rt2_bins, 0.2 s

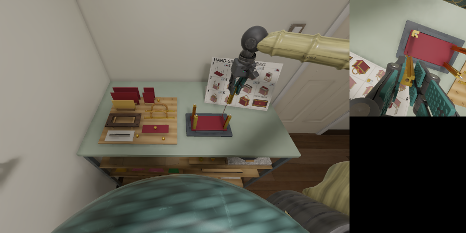R 616 -398 270, 0 -1 -100, 15 99 -1, 17. Base. Head -10 51. Camera 125 -14 730, 62 -11 -78, -17 -99 0

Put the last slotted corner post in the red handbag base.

0 128 128 125 128 128 128 254 128 128 128 128 128
